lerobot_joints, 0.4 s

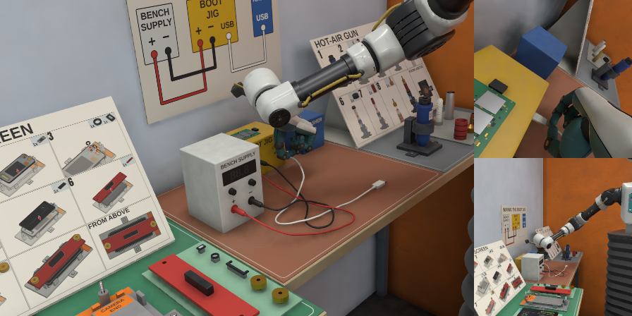R joints -16 55 79 37 -96 151, 178 -655 36, 7 -5 -100, -91 -41 -4, 0, tips 18 38 106, 20 52 108, 7 45 63, -10 43 56, -22 41 51. Torso joints 439. Base. Camera 561 348 514, -23 -89 -40, -95 28 -9
{"j1.pos": -15.7, "j2.pos": 55.4, "j3.pos": 79.0, "j4.pos": 36.6, "j5.pos": -95.8, "j6.pos": 150.6, "grip.pos": 0, "thumb_x.pos": 17.6, "thumb_y.pos": 37.6, "thumb_z.pos": 105.9, "index_x.pos": 19.9, "index_y.pos": 52.3, "index_z.pos": 107.8, "middle_x.pos": 6.6, "middle_y.pos": 45.0, "middle_z.pos": 63.5, "ring_x.pos": -9.7, "ring_y.pos": 43.0, "ring_z.pos": 56.4, "little_x.pos": -21.8, "little_y.pos": 41.3, "little_z.pos": 50.7, "t1.pos": 439.4, "forward.pos": 0.0, "left.pos": 0.0, "turn_left.pos": 0.0}

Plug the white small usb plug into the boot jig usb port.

{"j1.pos": -14.0, "j2.pos": 54.7, "j3.pos": 77.1, "j4.pos": 35.4, "j5.pos": -95.8, "j6.pos": 149.2, "grip.pos": 0, "thumb_x.pos": 18.5, "thumb_y.pos": 46.6, "thumb_z.pos": 101.9, "index_x.pos": 20.9, "index_y.pos": 44.3, "index_z.pos": 102.8, "middle_x.pos": 6.6, "middle_y.pos": 45.0, "middle_z.pos": 62.4, "ring_x.pos": -9.8, "ring_y.pos": 43.1, "ring_z.pos": 56.4, "little_x.pos": -21.5, "little_y.pos": 41.4, "little_z.pos": 50.6, "t1.pos": 439.4, "forward.pos": -0.2, "left.pos": -0.1, "turn_left.pos": 0.0}
